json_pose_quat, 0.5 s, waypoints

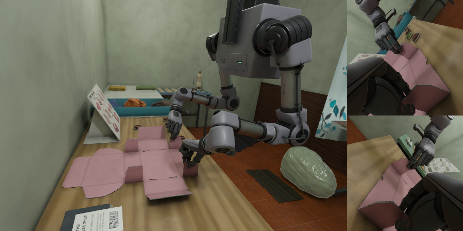R 294 -116 853, 32 17 -93, 7 98 20, 10, tips 15 33 125, 21 59 126, 5 58 126, -11 40 66, -27 38 60. L 302 133 852, 31 -20 -93, 1 98 -20, 11, tips 15 -33 124, 21 -58 126, 5 -58 126, -11 -40 66, -27 -38 59. Base. Camera 564 726 1256, -29 -91 -31, -96 28 6
{"right": {"position": [0.294, -0.116, 0.853], "rotation": [0.161, 0.051, 0.981, 0.095], "gripper": 0.010, "thumb": [0.015, 0.033, 0.125], "index": [0.021, 0.059, 0.126], "middle": [0.005, 0.058, 0.126], "ring": [-0.011, 0.040, 0.066], "little": [-0.027, 0.038, 0.060]}, "left": {"position": [0.302, 0.133, 0.852], "rotation": [0.154, -0.013, 0.983, -0.102], "gripper": 0.011, "thumb": [0.015, -0.033, 0.124], "index": [0.021, -0.058, 0.126], "middle": [0.005, -0.058, 0.126], "ring": [-0.011, -0.040, 0.066], "little": [-0.027, -0.038, 0.059]}, "base": [0.000, 0.000, 0.000]}

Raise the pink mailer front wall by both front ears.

{"right": {"position": [0.294, -0.116, 0.849], "gripper": 0.000, "thumb": [0.016, 0.044, 0.123], "index": [0.021, 0.049, 0.124], "middle": [0.005, 0.051, 0.124], "little": [-0.027, 0.037, 0.059]}, "left": {"position": [0.302, 0.133, 0.848], "gripper": 0.000, "thumb": [0.015, -0.037, 0.123], "index": [0.020, -0.050, 0.125], "middle": [0.005, -0.052, 0.125], "little": [-0.027, -0.038, 0.060]}}
